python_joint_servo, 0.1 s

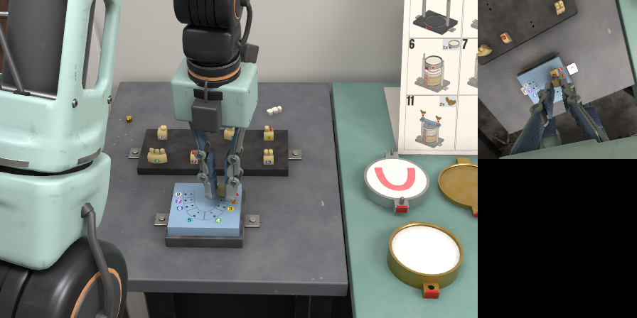R joints 5 24 4 122 -3 34 -1, 428 -8 77, -1 0 -100, 4 -100 0, 15. Torso joints 403. Base. Camera -218 -236 701, 73 23 -65, 27 -96 -3
arm.servo_j([0.088, 0.426, 0.078, 2.138, -0.059, 0.589, -0.011])
arm.gripper.move(0.015)
torso.move(0.403)
base.move(0.000, 0.000, 0.000)

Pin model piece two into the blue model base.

arm.servo_j([0.086, 0.431, 0.076, 2.139, -0.060, 0.581, -0.008])
arm.gripper.move(0.009)
